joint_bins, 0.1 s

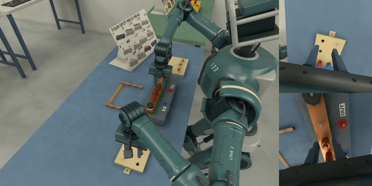R joints 115 19 -109 114 -72 72 -2, 353 -25 99, 0 0 -100, -100 0 0, 34. L joints 113 90 -102 122 -84 100 -58, 329 402 121, 0 1 -100, 100 1 0, 35. Torso joints 348. Base. Camera 184 723 736, 26 -69 -68, -94 -35 -1

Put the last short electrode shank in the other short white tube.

132 132 132 127 134 134 124 80 128 128 128 128 128 128 128 82 128 128 128 128
